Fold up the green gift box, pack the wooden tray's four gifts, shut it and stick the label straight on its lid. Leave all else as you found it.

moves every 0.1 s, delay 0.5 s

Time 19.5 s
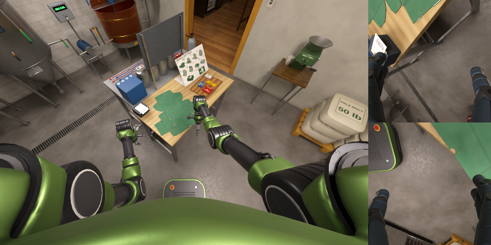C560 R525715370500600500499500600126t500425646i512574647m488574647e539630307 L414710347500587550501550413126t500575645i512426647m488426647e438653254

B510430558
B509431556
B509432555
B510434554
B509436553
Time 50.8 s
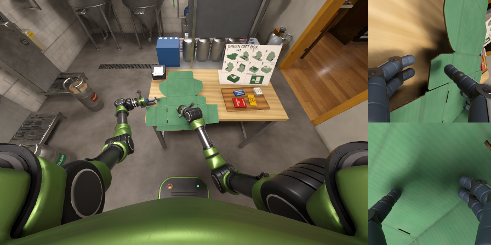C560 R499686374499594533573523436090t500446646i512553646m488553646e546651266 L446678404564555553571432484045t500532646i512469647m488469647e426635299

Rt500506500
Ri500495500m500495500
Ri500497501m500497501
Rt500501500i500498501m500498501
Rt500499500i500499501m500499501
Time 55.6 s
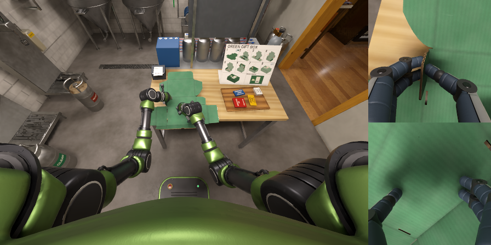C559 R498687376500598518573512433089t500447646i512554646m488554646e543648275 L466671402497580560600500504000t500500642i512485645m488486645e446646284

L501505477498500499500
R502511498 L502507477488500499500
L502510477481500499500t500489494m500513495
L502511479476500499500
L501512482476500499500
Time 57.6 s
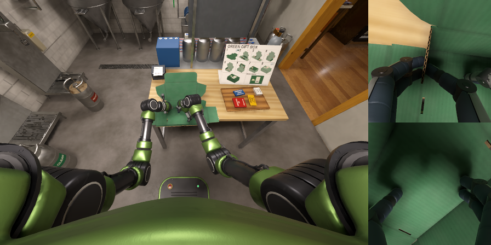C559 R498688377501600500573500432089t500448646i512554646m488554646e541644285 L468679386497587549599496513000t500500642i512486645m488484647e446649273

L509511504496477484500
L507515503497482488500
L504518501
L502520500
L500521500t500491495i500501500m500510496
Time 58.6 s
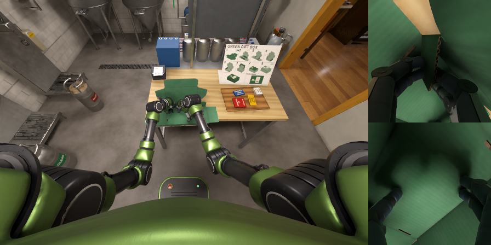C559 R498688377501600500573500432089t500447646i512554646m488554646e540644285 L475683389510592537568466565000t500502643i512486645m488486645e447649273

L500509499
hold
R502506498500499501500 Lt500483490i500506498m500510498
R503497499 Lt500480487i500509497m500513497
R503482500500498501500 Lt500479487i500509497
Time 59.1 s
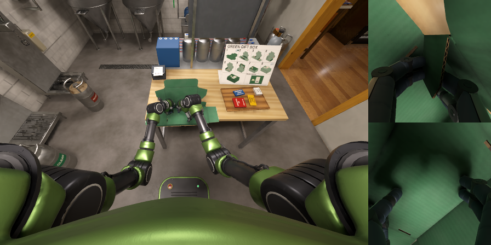C559 R498688377501600500573500432089t500447646i512554646m488554646e540644285 L475686390511592537568466565000t500503643i512486645m488487643e447649273

R503464501
R501446501m500501500 Lt500482489i500512495m500515496
R500438499500500500500 L500508499500499500500
R510445502503496498500
R527463506507488495500
R544481510512480493500 L501508498502500502500
R555492512515476491500 L501508497506500507500
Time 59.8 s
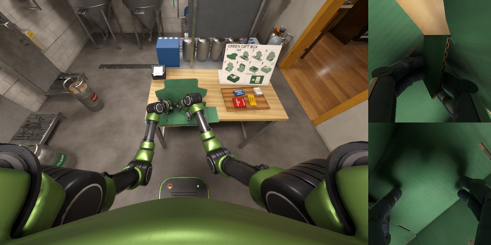C560 R499681377500600500575500433089t500446646i512553647m488552647e540644286 L475686389511593536568466566000t500502643i512486645m488487643e447649272

R558495513516475491500 L502508496510500511500
R558496513516474491500 L503508496512500514500
R557496513517474491500 L503508495514500515500
R558496513517474490500 L504508495514500516500
R558496513517474490500 L503507495512500513500
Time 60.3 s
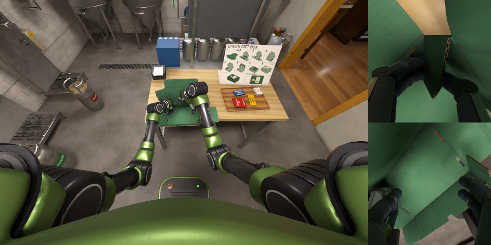C560 R508664379504599510583502445089t500446646i512553647m488553647e544644287 L475687389510592537568466565000t500502643i512487644m488487643e447650271

R558496513517474490500 L503507496508500508500
R551499519515477492500 Lt500480488m500512497
R538503531511483494500
R524513538507489496500
R513526538
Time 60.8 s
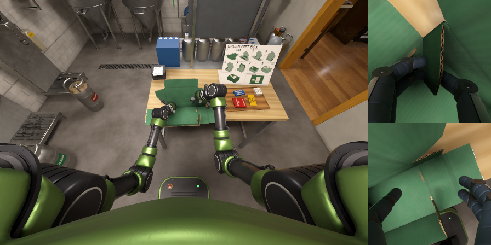C560 R530663384509594533597500475089t500446646i512553647m488553647e550646283 L475687388494586551574469560000t500503643i512487644m488488643e447651265

R507536532
R504539527501500499500
R502534515
R500522499
R498512482t500499500
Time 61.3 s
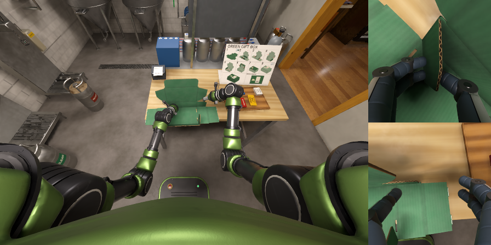C560 R548663395505585552600492504089t500446646i512553647m488553647e557645286 L476687388488581557576470558000t500503643i512488644m488488643e447651263

R497506470
R494505466
R490505465
R484505468t500500499
R478504472
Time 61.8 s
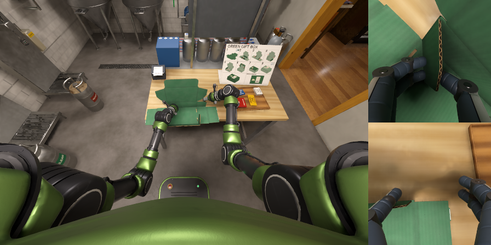C560 R550677403506584554599490505089t500446646i512553647m488553647e557643289 L476687388488581557576470558000t500503643i512488644m488488643e447651262

R472504478t500499499
R468503484
R464503490501499500500
R463502497503499500500t500495500 Lt500479487i500510496m500511498
R461502504505499500500t500489500
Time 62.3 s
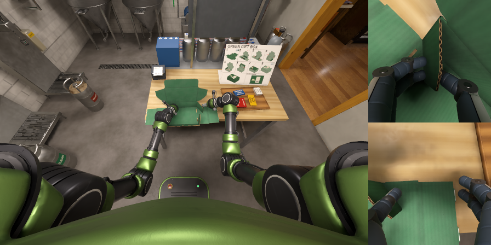C560 R547679391506584554599490505089t500447646i512553647m488553647e555648276 L476687388488581557576470558000t500503643i512488644m488488643e447651263

R462503511506500499500t500483499 Lt500481488i500513495m500514496
R470500516507500500500t500490499
R477499519506500500500
R484499517505499500500
Rt500499500
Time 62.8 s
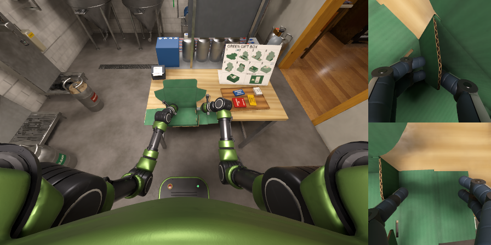C560 R534679386504583555599491506084t500452646i512553647m488553647e552650272 L475687389488581557576470558000t500503643i512486645m488488643e447651263

Rt500501500
Rt500502500 Li500511496m500512497
hold
Rt500502500
R501497500500501501500t500505500i500497500m500497500
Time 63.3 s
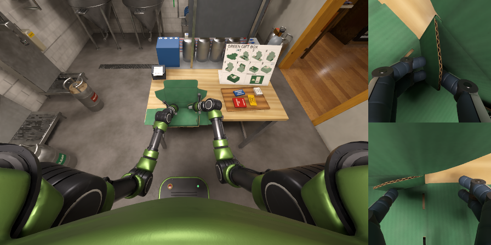C560 R523680392505579561599490506095t500441645i512553647m488553647e550649275 L476687388488581557576470558000t500503644i512487644m488489643e448651263

R503489497498501501500t500506501i500496500m500496500
R506478492496502500500t500506501m500496500 L500506497
R511464486494501500500i500499500m500499500 L500503497
R518454479493501500500t500509500i500494500m500494500 L500500497499500500500
R528454471491501500500t500516499i500489500m500489500 L500498498496500500500
R537462463491501499500t500518498i500486499m500486499 L500497500493500500500
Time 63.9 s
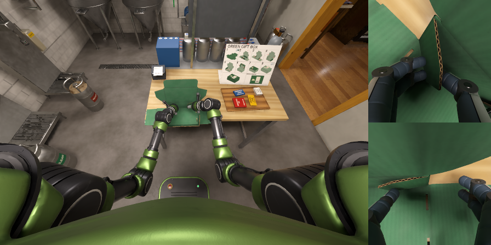C560 R523679393504578562599490506090t500444645i512552647m488552647e550649275 L476687388488581557575470558000t500504644i512487644m488489643e448651263

R545478456491501499500t500495500i500503500m500503500 L500497500494500500500
R548492454493501499500 L500498500497500500500
R536500464i500509500 L500500498503500500500
R520501479497501500500 L500503497507500501500
L500506497507500501500m500513495
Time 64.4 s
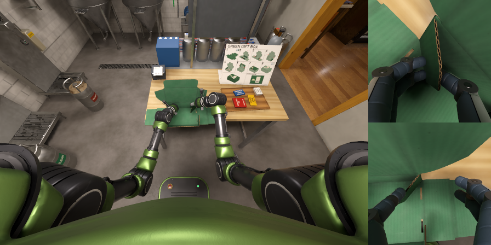C560 R529664385505584555599491506066t500459645i512543647m488543647e552649275 L476686388488583555575472559000t500503644i512487644m488489644e448651263

L500509498
L500508499
hold
hold
hold
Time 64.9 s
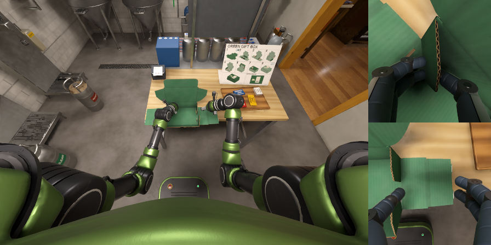C560 R543661371506587548599491505079t500451646i512548647m488548647e554650269 L476686388488583555575472559000t500503644i512487644m488489644e447651263

hold
hold
R500500501
hold
hold
hold
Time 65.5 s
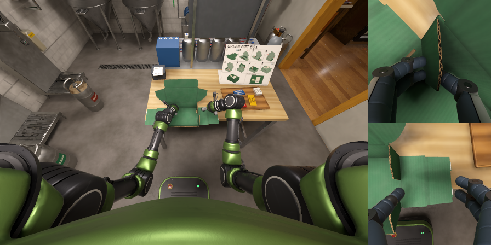C560 R544661371506588548599490505080t500451646i512548647m488548647e555650269 L476687388487581557576471559000t500503644i512487644m488489643e448651263

R513507487502503493500t500495500i500505500m500505500
R526514474505507486500t500491500i500509500m500509500
R537519463506510480500
R541520460507511478500
R542520460507511477500
R541523463508510477500
R534530475510506477500
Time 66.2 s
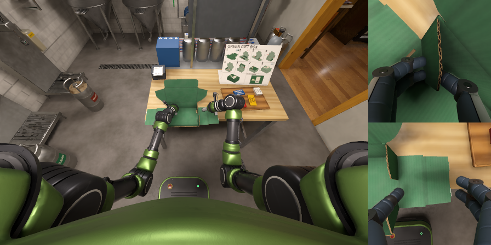C560 R547663368512586549599485502088t500447646i512552647m488552647e555651265 L476687388487581557576471559000t500503644i512487644m488489643e448651263

R525540487512501478500
R514549497513496481500
R505553502513493485500
R500542511511492490500
R499527519508494494500
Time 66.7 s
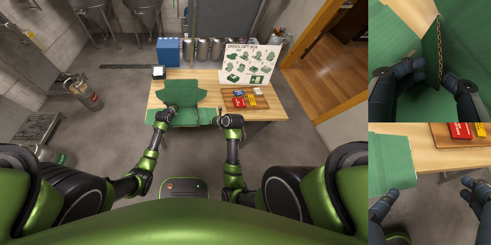C559 R563671355542574553590458487097t500442646i512557647m488556647e554653245 L476687388487581557576471559000t500503644i512487644m488489643e448651263

R499510522505496497500
R499499520502498501500
R501485514500499508500
R503473508499500517500
R503467504498500523500
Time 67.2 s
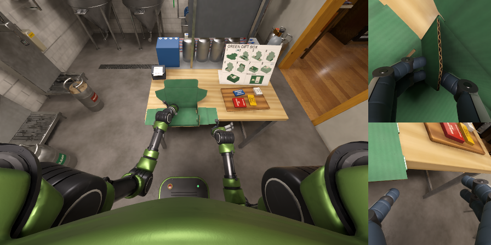C559 R568690356553552567579441483097t500442646i512557647m488556647e554651230 L476687388487581557576471559000t500503644i512487644m488489643e448651263

R502468502498500525500
R500472501498499526500
R498476501498499526500 Lt500479487i500509497
R495481500498499526500
R493484500498500526500
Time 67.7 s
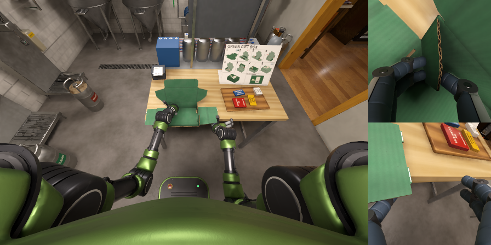C559 R569684362545558568587453483098t500442646i512557647m488556647e553652235 L476687388487581557576471559000t500503644i512487644m488489643e448651263

R491486500498500526500
R490488500498500526500
R487489500499499526500t500499499
R484492499499499526500
R482493499500499526500
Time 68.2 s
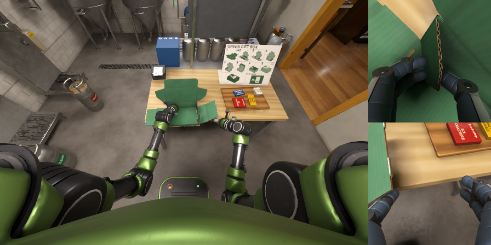C559 R567675362520572567598487485097t500442646i512557647m488556647e552652241 L476687388487581557575471559000t500503644i512487645m488489643e447651263

R481494499500500526500
R479495500501500526500
R475496501501501526500
R470496501500503525500
R465495501497506524500
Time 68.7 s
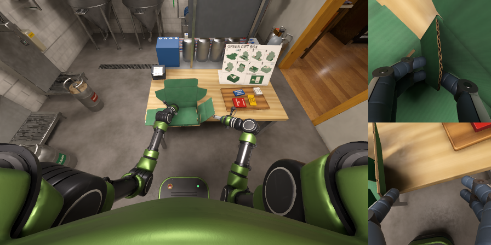C560 R561671362492575565596523486097t500443645i512557647m488556647e552653244 L476687388487581557575471559000t500503644i512487645m488489643e447651263

R463494499493510520500t500498500
R461494497489513517500
R463495495487516513500
R465496493487519510500
R468497492488521509500
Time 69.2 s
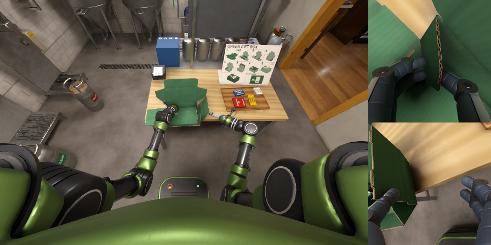C560 R550669362467568566582555483097t500443645i512557647m488556647e552653243 L476687388487581557575471559000t500503644i512487645m488489643e447651263

R469498490490522508500
R469501486492523507500
R470503483494522506500
R478502485497516504500
Rt500499501
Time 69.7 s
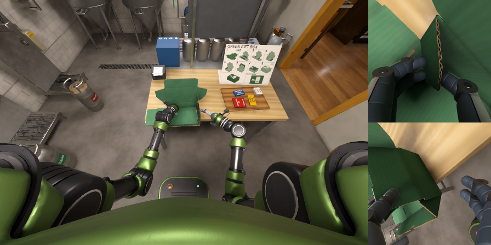C560 R536668361468572561565564459097t500442645i512557647m488556647e551652236 L476687388487581557575471559000t500503644i512487645m488489643e447651263

R495500497
hold
hold
hold
R493505501500504500500t500506500i500496500m500496500
